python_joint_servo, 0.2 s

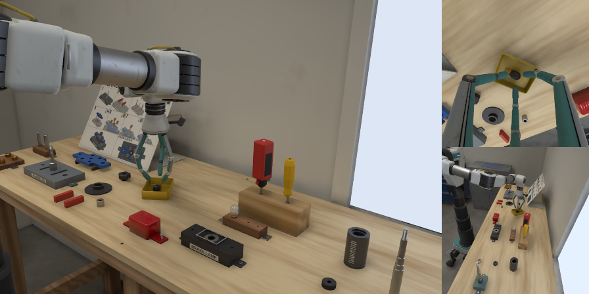R joints 80 -6 -101 75 82 -78 -139, 535 205 60, 0 0 -100, -74 -68 0, 40, tips 0 -26 200, 23 13 200, -23 13 200. Torso joints 477. Base. Camera -67 -851 567, 60 74 -32, 78 -62 2
arm.servo_j([1.388, -0.113, -1.764, 1.307, 1.429, -1.359, -2.433])
arm.gripper.move(0.040)
arm.move_thumb(0.000, -0.026, 0.200)
arm.move_index(0.023, 0.013, 0.200)
arm.move_middle(-0.023, 0.013, 0.200)
torso.move(0.477)
base.move(0.000, 0.000, 0.000)

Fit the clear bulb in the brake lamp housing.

arm.servo_j([1.441, -0.039, -1.714, 1.405, 1.457, -1.414, -2.321])
arm.move_index(0.022, 0.013, 0.199)
